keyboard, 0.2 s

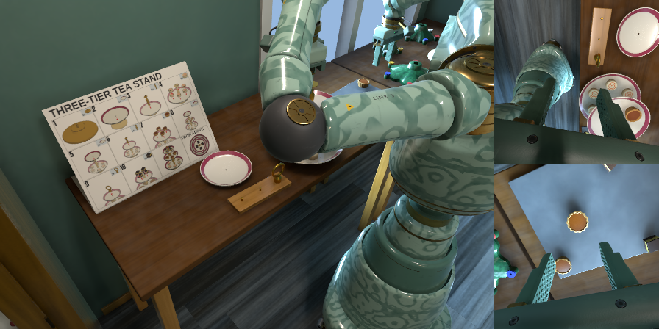R 485 573 1194, 1 100 -1, -82 0 -57, 56. L 102 393 660, 0 100 -1, -45 0 89, 52. Base. Camera 752, 0 67 74, 100 0 0

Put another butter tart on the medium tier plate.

R> d1 f48 q5
